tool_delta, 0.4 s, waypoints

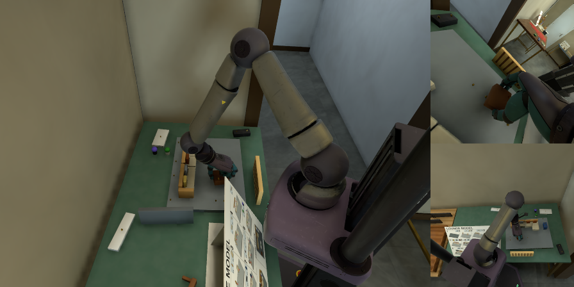R 55 815 696, 0 100 1, 98 0 21, 53, tips 15 13 124, 23 81 125, 6 81 125, -10 43 56, -22 42 51. Base. Camera 889, 3 68 73, 100 -4 0

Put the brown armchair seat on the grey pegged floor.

R424483512499500523485t501522496i499489499m500489498r500500500l501499501 B500499500
